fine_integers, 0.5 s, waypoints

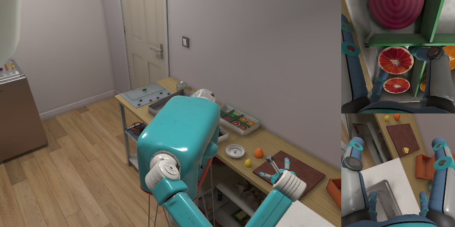R 425 -95 410, -4 77 -64, 100 3 -4, 126, tips 0 -73 123, 72 0 123, 0 72 123, -72 0 123. L -94 688 35, -5 -1 -100, 11 -99 1, 51, tips 0 31 124, 90 0 114, 0 -33 124, -90 0 114. Base. Camera 363 -915 1172, -34 77 -54, 92 39 -3
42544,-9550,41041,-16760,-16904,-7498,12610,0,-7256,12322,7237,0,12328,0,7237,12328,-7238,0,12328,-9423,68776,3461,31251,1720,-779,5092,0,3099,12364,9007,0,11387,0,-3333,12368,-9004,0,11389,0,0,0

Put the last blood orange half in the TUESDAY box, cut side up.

42543,-9555,41042,-16759,-16906,-7502,12610,0,-7253,12323,7235,0,12329,0,7235,12329,-7235,0,12329,-9411,68763,3540,31252,1719,-779,6132,0,3547,12382,9008,0,11383,0,-3945,12377,-8998,0,11390,1,1,2
